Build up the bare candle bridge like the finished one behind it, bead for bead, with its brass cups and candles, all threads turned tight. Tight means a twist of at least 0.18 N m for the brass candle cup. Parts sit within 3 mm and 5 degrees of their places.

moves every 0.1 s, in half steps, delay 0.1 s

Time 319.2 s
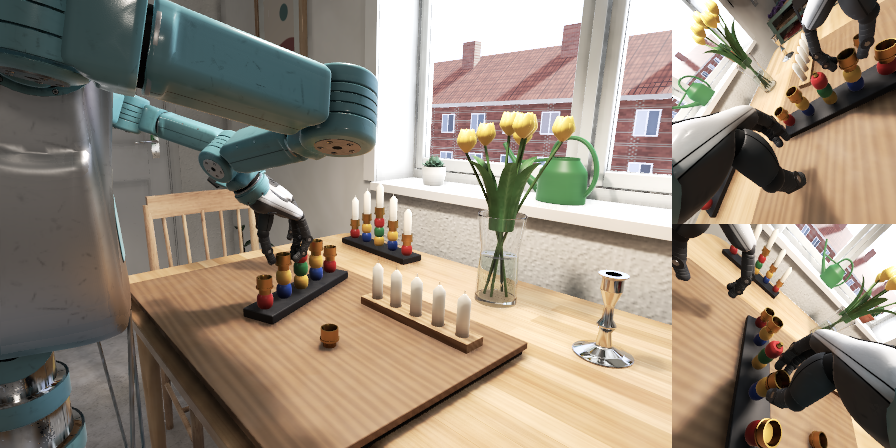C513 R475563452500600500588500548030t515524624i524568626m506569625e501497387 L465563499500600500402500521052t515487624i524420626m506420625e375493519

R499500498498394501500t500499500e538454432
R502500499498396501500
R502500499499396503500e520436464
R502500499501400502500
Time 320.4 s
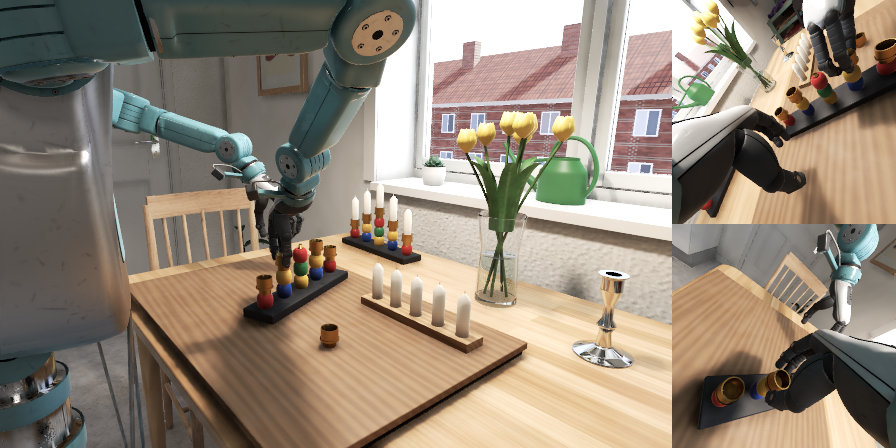C513 R474563452500600500466500594036t515521624i524572626m506572625e507470378 L465563499500600500402500521052t515487624i524420626m506420625e375493519

R507498503501486497500e473458536
R509498504501486497500e509516488
R502500499500484500500e521536473
R497500495499482503500
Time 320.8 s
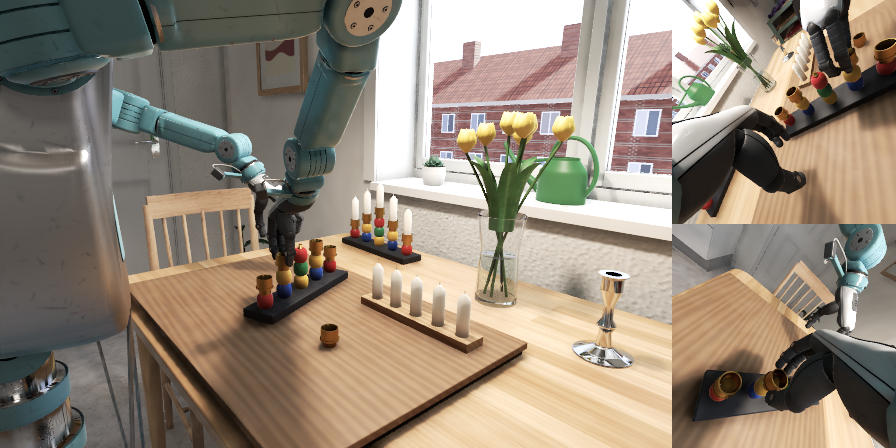C513 R475563452500600500456500590036t515521624i524572626m506572625e504464383 L465563499500600500402500521052t515487624i524420626m506420625e375493519

R496500500500474500500
R498502501500454500500
R502502499500436500500e509606473
R503500498500422500500
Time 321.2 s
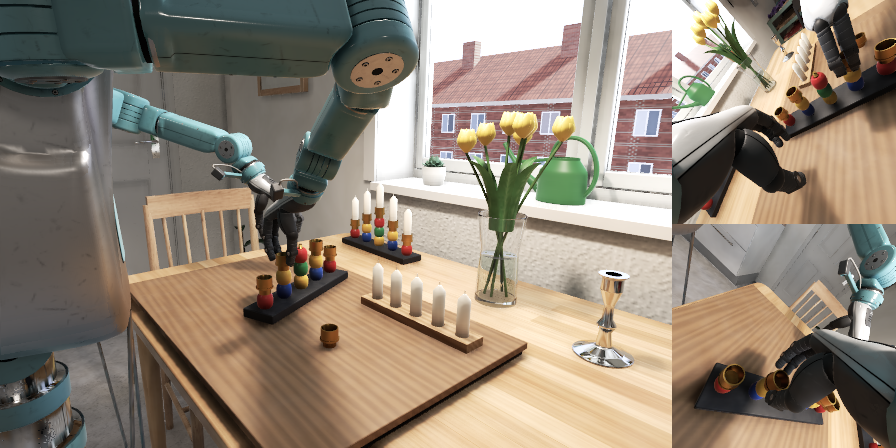C513 R474563452500600499439501579036t515521624i524572626m506572625e509478376 L465563499500600500402500521052t515487624i524420626m506420625e375493519

R502500499500408500500
R498500501500398500500e463534570
R498500501500396500500
R498498501500414500500
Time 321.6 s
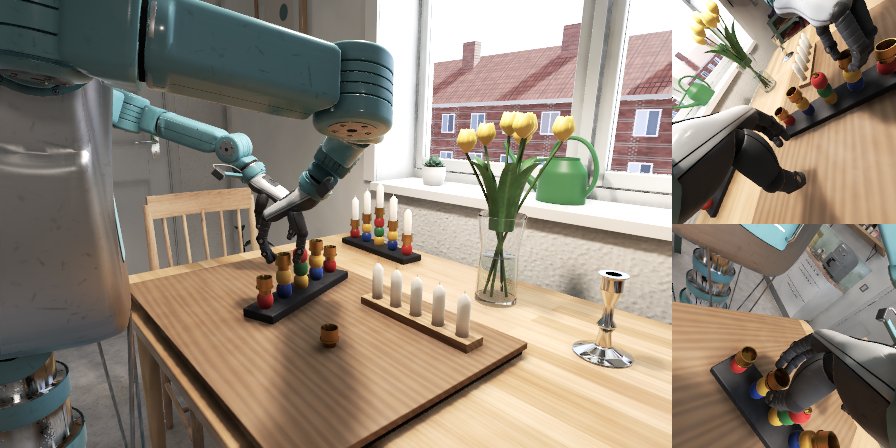C513 R475562452500600500402500518036t515521624i524572626m506572625e505492382 L465563499500600500402500521052t515487624i524420626m506420625e375493519

R499500498499452498500
hold
hold
hold
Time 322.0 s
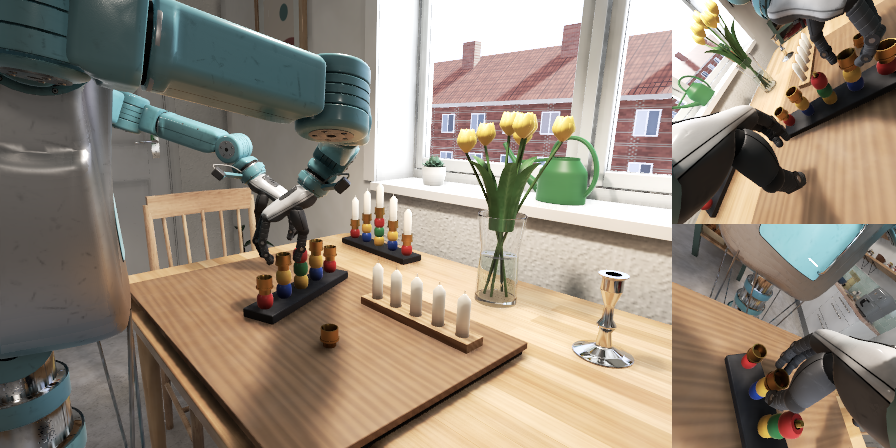C513 R475562451500600500401500488036t515521624i524572626m506572625e499494392 L465563499500600500402500521052t515487624i524420626m506420625e375493519

R498500501500502500500t500503500i500497500m500498500
R500500500500504500500t500506500i500494500m500495500
R500502500500508500500
R500502500500510500500t500505500i500495500m500495500
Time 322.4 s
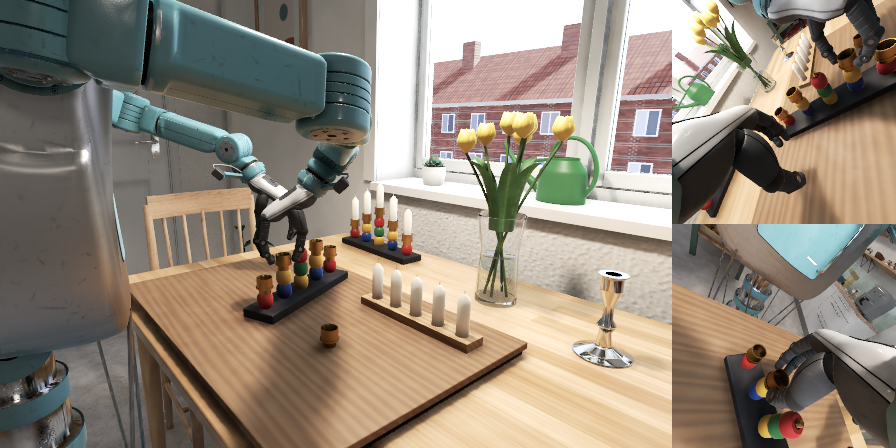C513 R474562452500600499400500490029t515525624i524568626m506569625e499494391 L465563499500600500402500521052t515487624i524420626m506420625e375493519

R500500500500518500500t501504499i499497499m500498499
R500500500500530500500t502514496i499493498m500494498e518490475
R500500500500560500500t503523492i498489496m500491496
R500500500500588500500t503523492
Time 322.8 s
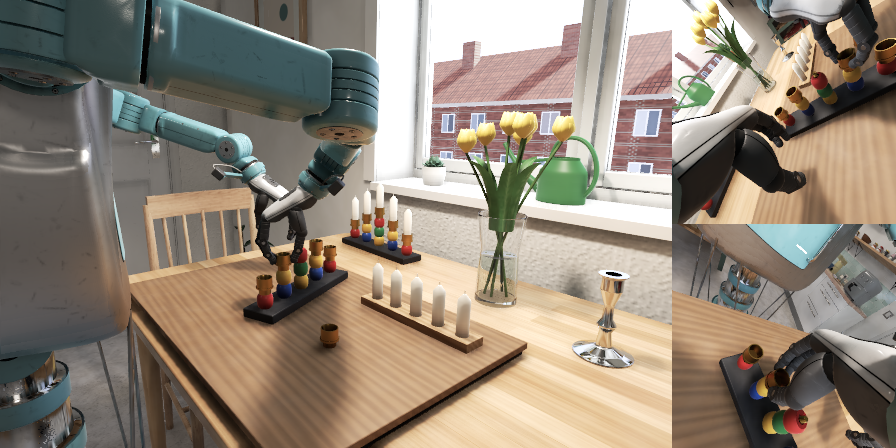C513 R475563452500600499400500508022t515528624i524565625m506565624e501493388 L465563499500600500402500521052t515487624i524420626m506420625e375493519

R500500500500602500500t502520494e538468425
R500500500500600500500t503522493i498489497m500490496e528438450
R500498500500576500500t503520493
R500498500501548502500t503519494i498490497m500491497
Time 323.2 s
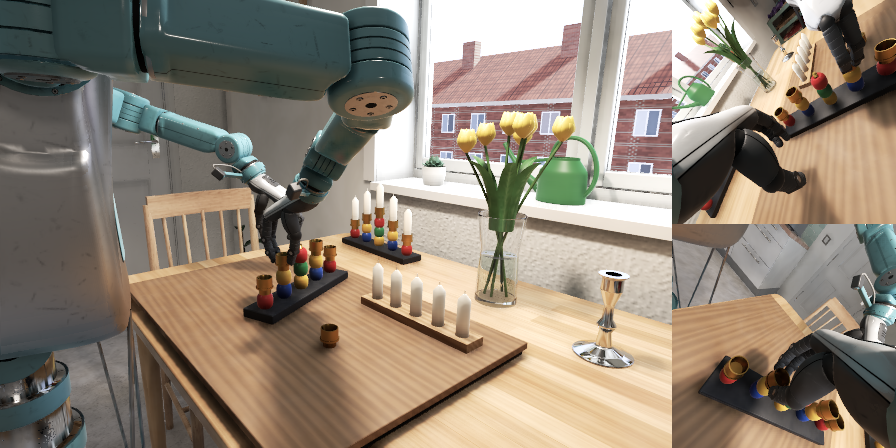C513 R475563451501600499429501570021t514529624i524564625m506565625e509486375 L465563499500600500402500521052t515487624i524420626m506420625e375493519

R498498501501532502500t503517495i499491497m499492497
R498498501500528500500t503511497i499494498m499495498e493450519
R499498503500528500500t503509498i499495499m500496499
R501498502500528500500t503508498i499496499e480436536
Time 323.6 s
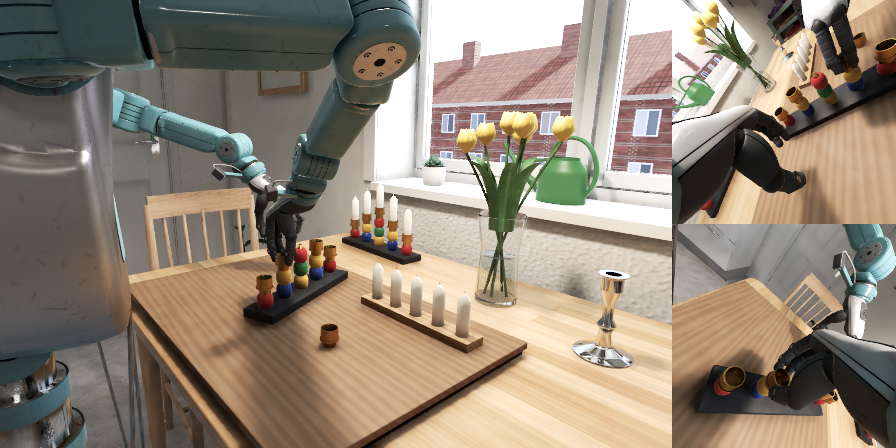C513 R475563451500600500448500585022t514528624i524564625m506565625e509476375 L466563499500600500402500521052t515487624i524420626m506420625e375493519

R500498500498526501500m500497499e483454527
R496500498498530501500
R494502499498544501500e523562458
R498500501500560500500
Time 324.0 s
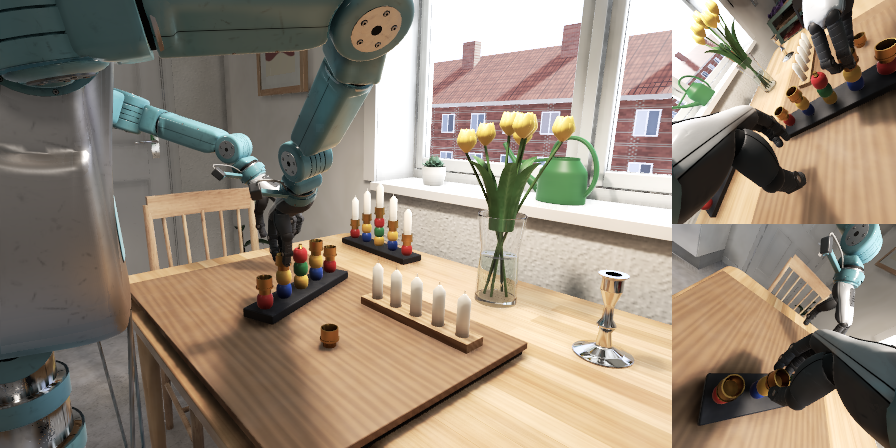C513 R474563451500600499467501594022t514528624i524564625m506565625e507469379 L465563499500600500402500521052t515487624i524420626m506420625e375493519

R500500500500570500500t504513497i499494499m500494498
R501500502500586500500t504516496i498492498m500493497e500578488
R501498502500600500500
R501498502502608499500t504515496m500492497e476558545
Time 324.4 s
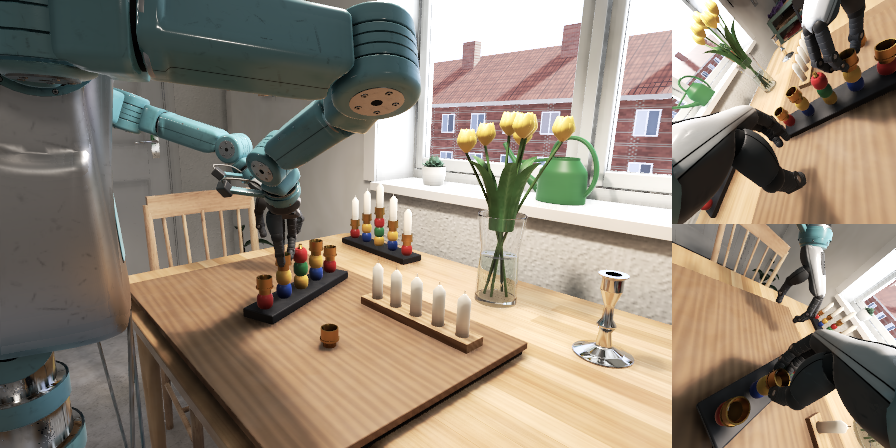C513 R474563451499600499521501598022t514528624i524564625m506565625e510486372 L465563499500600500402500521052t515487624i524420626m506420625e375493519

R500498500502610499500t504514497i499493498m500493498
R501498502500610500500t504513497m500494498e455548572
R501498502500610500500i499494498
R500498500499610498500t504511497i499495499m500496498e442546571
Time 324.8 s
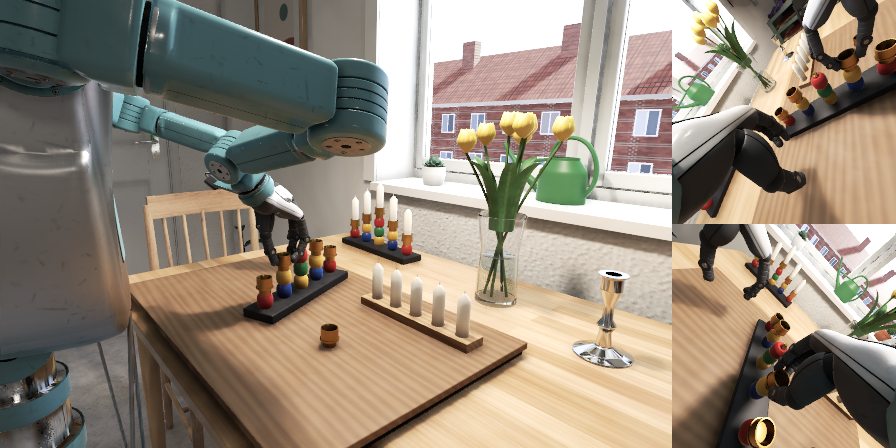C513 R475563452499600501584500555022t514527624i524564625m506565625e503497383 L465563499500600500402500521052t515487624i524420626m506420625e375493519

R500500500497606499500t504510498i499496499e444526570
R498498501497570499500t503509498i500497499m500497499
R500498500500530500500t503508498e485498521
hold
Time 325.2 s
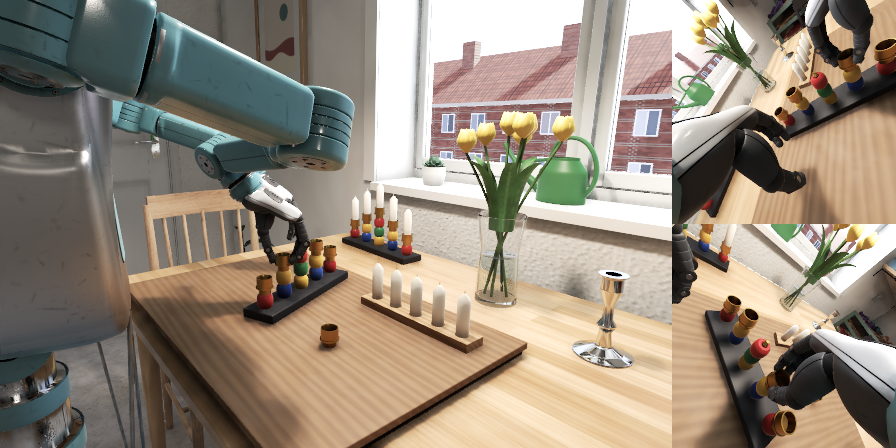C513 R474563452500600501600500498022t514528624i524564625m506565625e493503395 L465563499500600500402500521052t515487624i524420626m506420625e375493519

Ri499496499
Rt504509498
R500498500t504510498i499495499m500495498e496510498
Rt504511498e493530493
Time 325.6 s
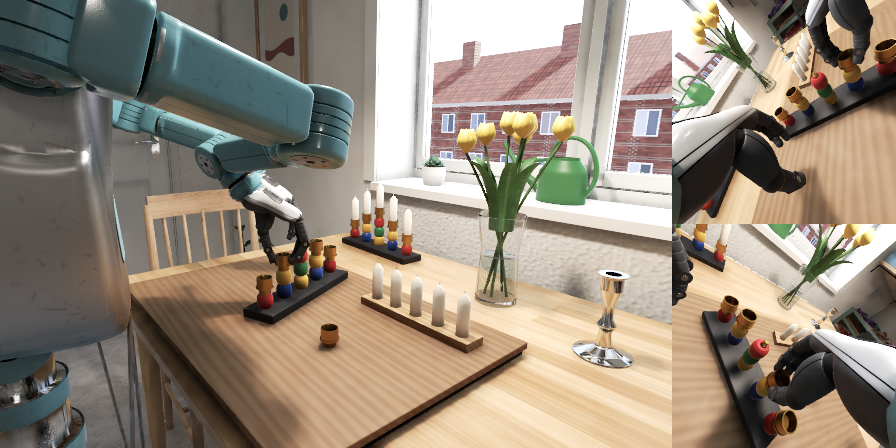C513 R474563452500600502600500497022t514528624i524564625m506565625e493502396 L465563499500600500402500521052t515487624i524420626m506420625e375493519

Re489544486
Rt504509498e487544487
R500500500498498501500t502505499i499497499m500497499
R500500500498496501500t500501500i500499500m500499500
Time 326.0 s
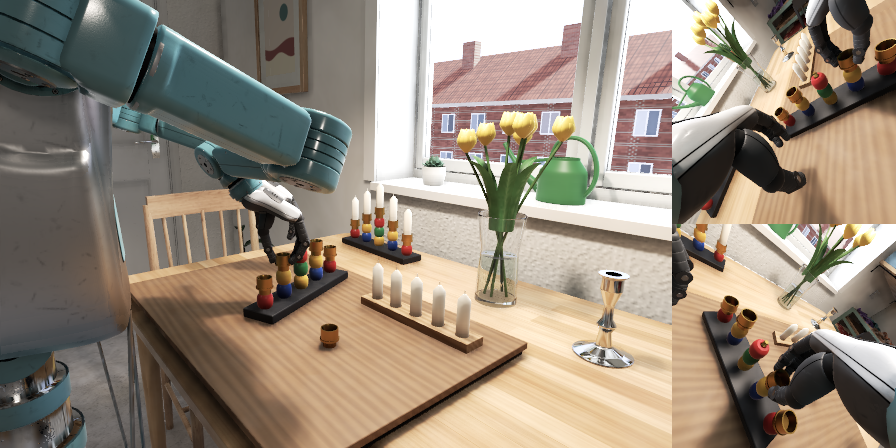C513 R474563452500600501600500497022t514528624i524564626m506565625e491510393 L465563499500600500402500521052t515487624i524420626m506420625e375493519

R500498500498484501500t500499500i500501500m500501500e512482497
R500500500498464501500t500498500i500502500m500502500
R502500499497440499500t500498500i500503500m500503500e539464471
R501502497498416501500t500497500i500503500m500503500
